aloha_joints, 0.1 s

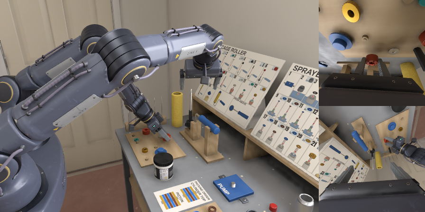R joints -4 58 29 46 -17 65 -50, 676 9 1127, 20 54 -82, -94 35 0, 110. L joints -29 71 -45 97 -52 -25 61, 607 164 850, 58 -11 -81, 18 98 0, 36. Torso joints 589. Base. Camera 245 -736 1424, 32 86 -40, 93 -36 -3
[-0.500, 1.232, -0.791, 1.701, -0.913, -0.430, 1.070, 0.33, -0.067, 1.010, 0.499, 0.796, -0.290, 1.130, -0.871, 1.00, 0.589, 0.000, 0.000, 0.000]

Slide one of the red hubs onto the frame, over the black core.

[-0.468, 1.075, -0.713, 1.688, -1.159, -0.296, 1.221, 0.24, -0.067, 1.010, 0.499, 0.796, -0.290, 1.130, -0.871, 1.00, 0.589, 0.000, 0.000, 0.000]
